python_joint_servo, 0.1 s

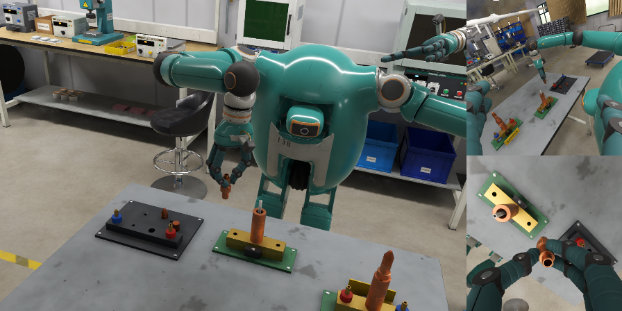R joints 102 45 -65 84 -87 102 -75, 523 -108 206, 5 -6 -100, 71 -70 7, 7, tips 0 -13 145, 12 10 146, -12 13 147. L joints 40 75 90 144 -39 93 -64, 133 241 449, 67 -72 -20, -73 -59 -34, 126, tips 0 75 145, 12 -74 147, -12 -74 147. Torso joints 469. Base. Camera 1267 120 681, -85 -25 -47, -31 95 6
right.servo_j([1.785, 0.793, -1.143, 1.458, -1.521, 1.777, -1.314])
right.gripper.move(0.007)
right.move_thumb(0.000, -0.013, 0.145)
right.move_index(0.012, 0.010, 0.146)
right.move_middle(-0.012, 0.013, 0.147)
left.servo_j([0.696, 1.305, 1.576, 2.507, -0.686, 1.620, -1.111])
left.gripper.move(0.126)
left.move_thumb(0.000, 0.075, 0.145)
left.move_index(0.012, -0.074, 0.147)
left.move_middle(-0.012, -0.074, 0.147)
torso.move(0.469)
base.move(0.000, 0.000, 0.000)

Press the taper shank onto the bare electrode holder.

right.servo_j([1.876, 0.706, -1.187, 1.400, -1.466, 1.782, -1.130])
right.gripper.move(0.000)
right.move_thumb(0.000, 0.005, 0.136)
right.move_index(0.012, -0.001, 0.141)
right.move_middle(-0.012, -0.002, 0.140)
left.servo_j([0.696, 1.306, 1.577, 2.507, -0.685, 1.619, -1.110])
